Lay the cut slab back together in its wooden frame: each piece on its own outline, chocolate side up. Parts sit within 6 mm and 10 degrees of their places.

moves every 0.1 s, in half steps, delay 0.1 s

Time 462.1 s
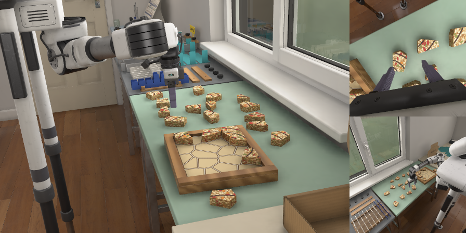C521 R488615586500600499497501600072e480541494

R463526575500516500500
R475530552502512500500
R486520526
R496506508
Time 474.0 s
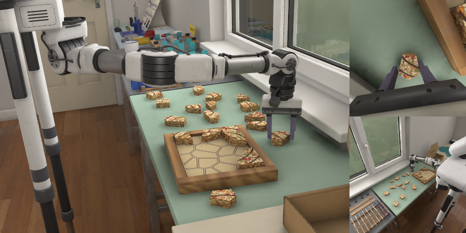C521 R571629528500600498403500525054e486560499

R498446498502502500500
R488436486500514500497
R474442475498528500500e471462471
R457458459500544500500e461468457
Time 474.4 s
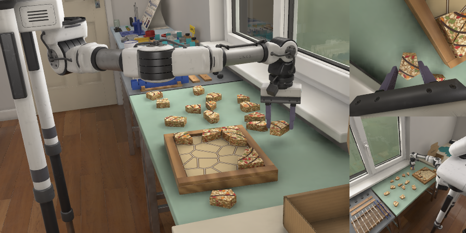C521 R569618526500600499405500532054e484556497

R445476445500558500500e449480447
R439490437500566500500e439486443
R437496435500570502500e435486447
R435500435500572502500
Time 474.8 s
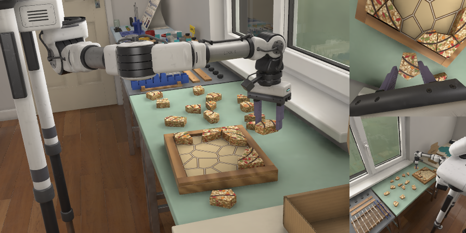C521 R557614514500600499428501570054e473551486

R435500433500572500500
R435498433500572500500e429490457
R435498435500572502500e429486463
R435500435500570502500e429490467
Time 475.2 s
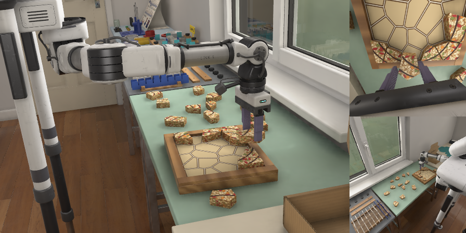C521 R542614499499600499475501597053e458549475

R435502435500570500500e431490471
R441500439500566500500e432492475
R447500447500558500500e440494481
R459506459500544502500e454500487
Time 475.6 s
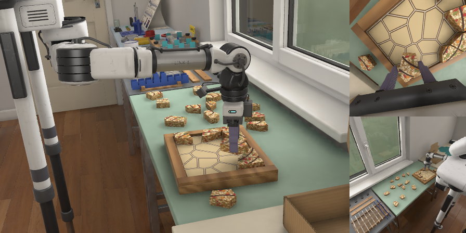C521 R529614485499600499526501597053e442547469

R471512471500532502500e472500493
R486508484500516500500
R496502496500504500500
R500500500
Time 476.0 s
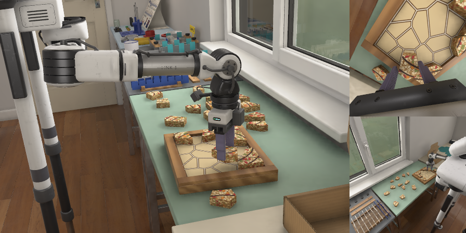C521 R523615480499600500545501590053e435547467

hold
R500500500
hold
R500502500
R500508500
R498516500502502500500
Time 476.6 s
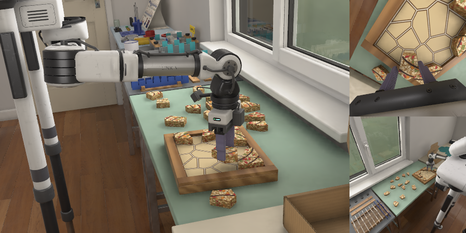C521 R523616480499600500544501590053e435547467

R500524500
R500526500500500500500
R500526502
R500520500
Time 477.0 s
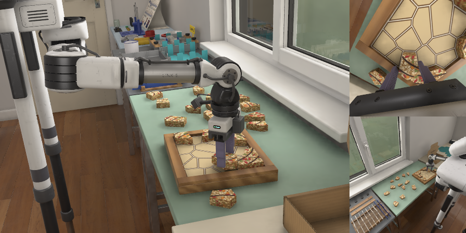C521 R523622480498600500545500589053e435551466

R500510500
R500504500500500500506
hold
hold
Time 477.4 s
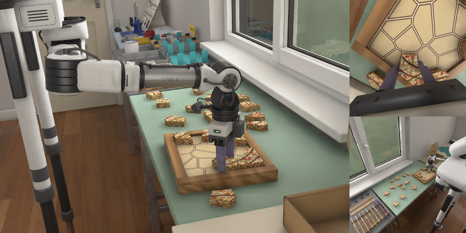C521 R523623480499600500545500589053e435551466

hold
hold
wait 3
R500480500500500498500e496486500
R502464504e496474502
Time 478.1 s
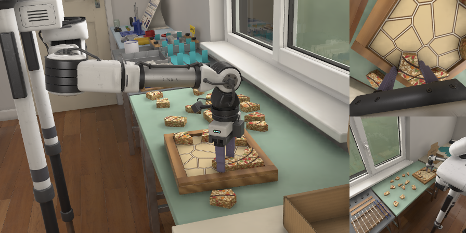C521 R523623480499600500545500589059e435550466

R504464524500496500500
R511474550500492502497
R517482578500490502500
R522490600500488500500e546490515
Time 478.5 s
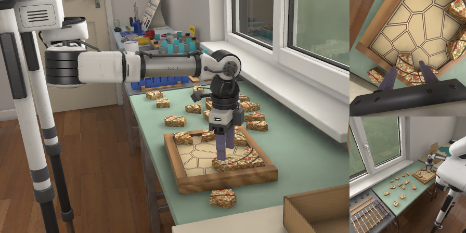C521 R525616488499600500541501591059e439547468

R526496616500484500500e558492521
R528500621500482500497e564498525
R528502621500482500500e571500531
R528500621500484500500e575502537
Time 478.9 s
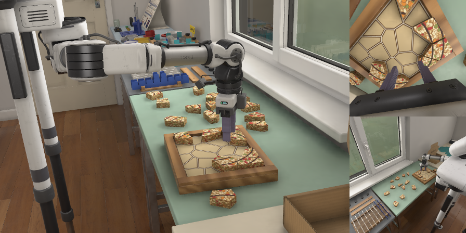C521 R530615510499600500532501595053e449546471

R526500624500484500500e577502543
R526500624500482498500e577502549
R526500622502482498500e575500555
R526500622502484500500e577506563
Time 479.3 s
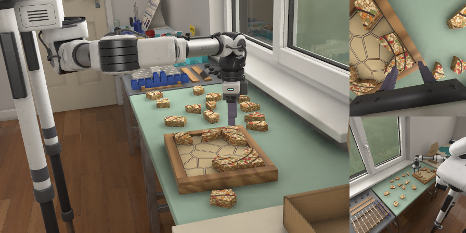C521 R536615536499600499519502598053e466546481

R528500623500484500500e577506571
R528500623500484498500e573504577
R526500622500482500500e568506581
R526500622502482500500e564508587
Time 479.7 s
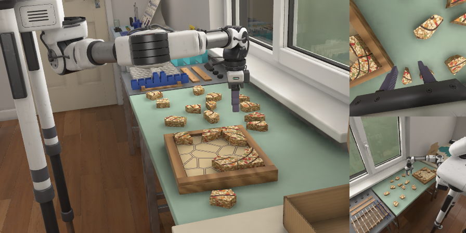C521 R542615563499600499507501600053e483547496

R526500624502484498500e558508591
R528500623500484498500e552508597
R528500621500482500500e546508603
R526502620500482500500e538510605
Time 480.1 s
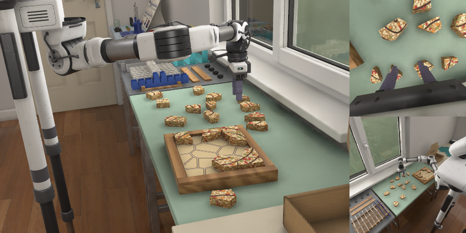C521 R548615590500600499494501600053e496548517

R524508612500484498500e530516601
R522516600500486498500e522516596
R517526576502490500500e513520574
R513532554502494500500e507518554
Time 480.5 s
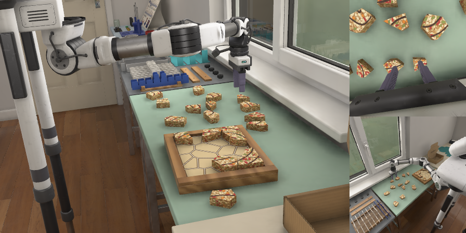C521 R553617615500600498482502598053e503551540

R506522526e505516528
R502506508500498498500e500508504
Re500500498
hold
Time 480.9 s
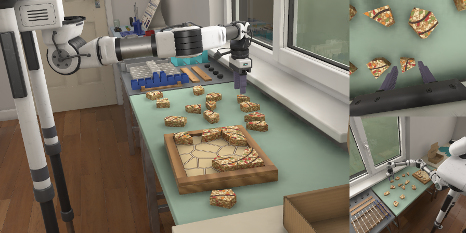C521 R555621622500600499478501598053e504554548

hold
R500512500
R500524500
R502532500
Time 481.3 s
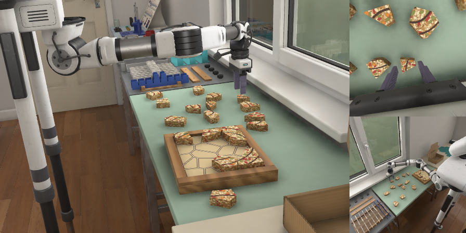C521 R555622622501600499478501598053e504555548

R502532500
R500524500
R500516500500500500497
hold
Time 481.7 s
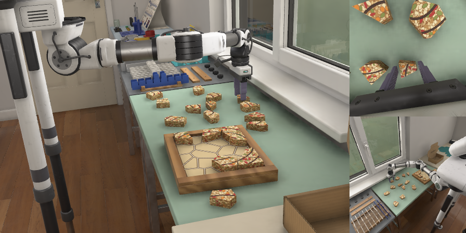C521 R555629622500600499478501598053e504559548

hold
hold
R500500500500500500497
hold
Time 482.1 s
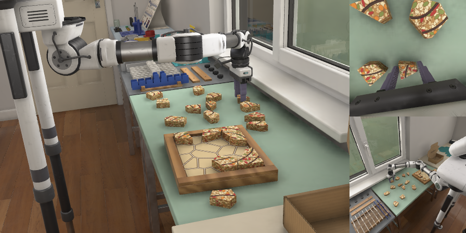C521 R555629622500600499478501598048e504559548

R500500500500500500497
hold
R498500500500500500497
hold
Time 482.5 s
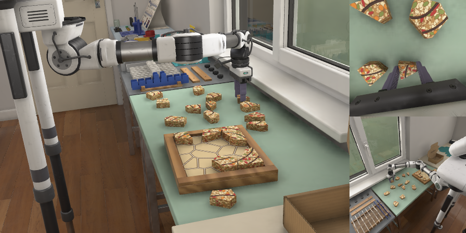C521 R555629622500600499478501598045e504559548

hold
hold
R500472500502500500497e500482496
R500444496e498464490
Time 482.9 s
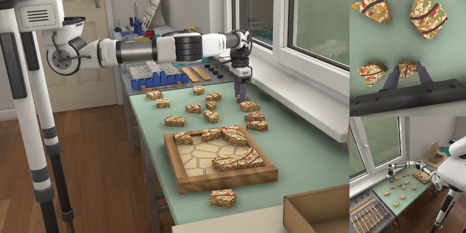C521 R554629622500600499478501598044e504559548

R494434474
R485444450
R478458420
R470476397e476480396
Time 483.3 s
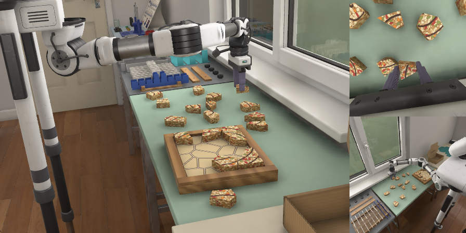C521 R553616615501600500478500598043e503552541

R466490383498498500500e466480389
R464498377e456486387
R464500375e448492389
R464500373e440494393
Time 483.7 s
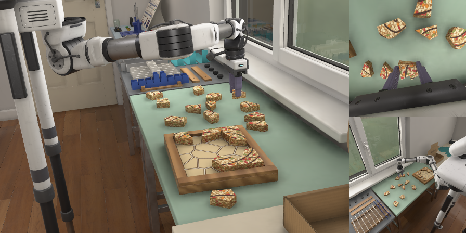C521 R544614585501600499477501597043e493547511

R464500373500498502500e432498397
R464502375e426496405
R464502375e420492414
R464500373e414494420
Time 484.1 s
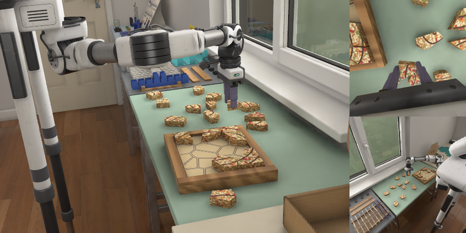C521 R537614561500600500476500597043e481547495

R464500373500498502500e411498426
R464500375
R464500377
R464500377e409500452
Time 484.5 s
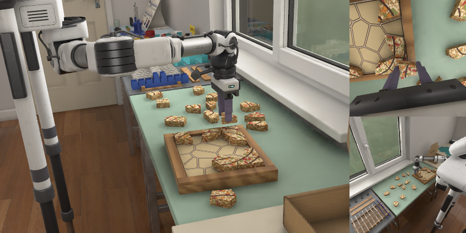C521 R528614530500600500476500597043e457547475

R464500375e409494460
R464500373500498500500e411502466
R464500375e417502474
R464500377
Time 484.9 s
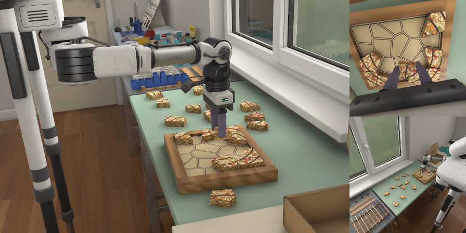C521 R520614503500600501475499597043e437547467

R466500387
R470500399
R476506420498498502500e464500495
R483512444e476502496
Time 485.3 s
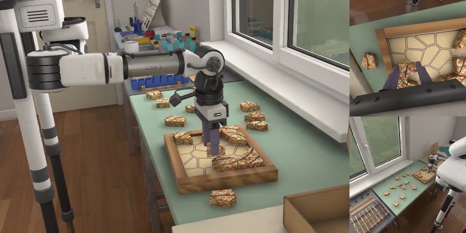C521 R513614481499600501474499597043e425548465

R491510472e488502498
R498504492
hold
hold
R502506500
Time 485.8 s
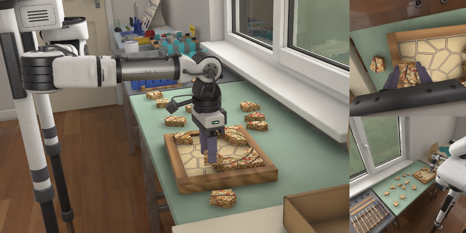C521 R512616477499600500474500596043e424549464

R502512500502500500500
R500520500
R500526500
R500526500
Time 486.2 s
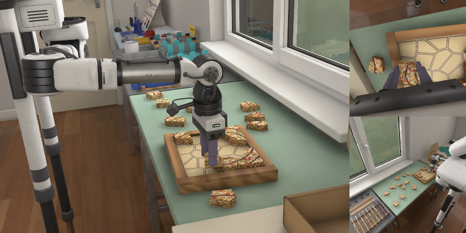C521 R512619477499600501474499596043e424551464

R500522502
R500514500
R500508500500500500506
hold
